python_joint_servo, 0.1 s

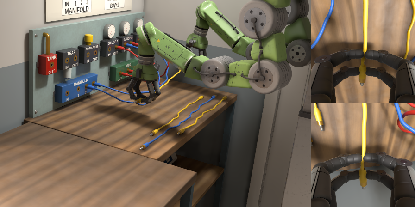R joints 15 -31 96 54 53 -138 36, 483 -305 120, 20 -4 -98, 98 3 20, 0, tips 18 -8 129, 18 7 129, -18 11 128, -18 -13 129. L joints -11 -18 86 41 55 -141 59, 491 120 54, -1 0 -100, -99 11 1, 0, tips 18 9 129, 18 -6 129, -18 -12 129, -18 11 128. Torso joints 693. Base. Camera -218 1524 589, 40 -86 -32, -89 -45 9
right.servo_j([0.265, -0.535, 1.681, 0.940, 0.924, -2.407, 0.630])
right.gripper.move(0.000)
right.move_thumb(0.018, -0.008, 0.129)
right.move_index(0.018, 0.007, 0.129)
right.move_middle(-0.018, 0.011, 0.128)
right.move_ring(-0.018, -0.013, 0.129)
left.servo_j([-0.188, -0.308, 1.499, 0.714, 0.957, -2.465, 1.037])
left.gripper.move(0.000)
left.move_thumb(0.018, 0.009, 0.129)
left.move_index(0.018, -0.006, 0.129)
left.move_middle(-0.018, -0.012, 0.129)
left.move_ring(-0.018, 0.011, 0.128)
torso.move(0.693)
base.move(0.000, 0.000, 0.000)

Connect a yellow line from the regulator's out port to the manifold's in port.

right.servo_j([0.224, -0.499, 1.687, 1.062, 1.052, -2.568, 0.729])
right.move_thumb(0.018, 0.010, 0.115)
right.move_index(0.018, -0.020, 0.107)
right.move_middle(-0.018, -0.014, 0.109)
right.move_ring(-0.018, 0.015, 0.108)
left.servo_j([-0.143, -0.186, 1.462, 0.650, 1.007, -2.536, 0.869])
left.move_thumb(0.018, -0.009, 0.115)
left.move_index(0.018, 0.021, 0.106)
left.move_middle(-0.018, 0.015, 0.108)
left.move_ring(-0.018, -0.015, 0.109)
